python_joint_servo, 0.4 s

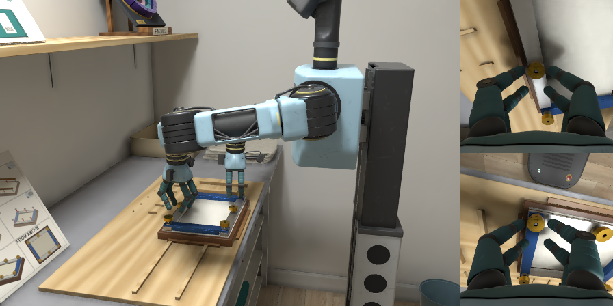R joints 37 42 -63 132 -127 104 155, 309 -116 891, 0 0 -100, -19 98 0, 33, tips 18 -25 131, 19 25 131, -19 20 130, -19 -20 130. L joints 82 17 -101 88 -97 76 -120, 455 13 885, 0 0 -100, -97 23 0, 33, tips 19 25 131, 19 -25 131, -19 -21 130, -19 20 130. Torso joints 734. Base. Camera 56 1143 1403, 20 -94 -29, -98 -21 0
right.servo_j([0.645, 0.735, -1.105, 2.312, -2.213, 1.815, 2.708])
right.gripper.move(0.033)
right.move_thumb(0.018, -0.025, 0.131)
right.move_index(0.019, 0.025, 0.131)
right.move_middle(-0.019, 0.020, 0.130)
right.move_ring(-0.019, -0.020, 0.130)
left.servo_j([1.438, 0.289, -1.765, 1.532, -1.694, 1.332, -2.101])
left.gripper.move(0.033)
left.move_thumb(0.019, 0.025, 0.131)
left.move_index(0.019, -0.025, 0.131)
left.move_middle(-0.019, -0.021, 0.130)
left.move_ring(-0.019, 0.020, 0.130)
torso.move(0.734)
base.move(0.000, 0.000, 0.000)

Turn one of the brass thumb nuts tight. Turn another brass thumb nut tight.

right.servo_j([0.766, 0.714, -1.135, 2.333, -2.104, 1.848, 2.483])
right.move_middle(-0.019, 0.024, 0.131)
right.move_ring(-0.019, -0.023, 0.131)
left.servo_j([1.484, 0.331, -1.725, 1.582, -1.658, 1.388, -1.847])
left.move_middle(-0.019, -0.024, 0.131)
left.move_ring(-0.019, 0.023, 0.131)
torso.move(0.735)
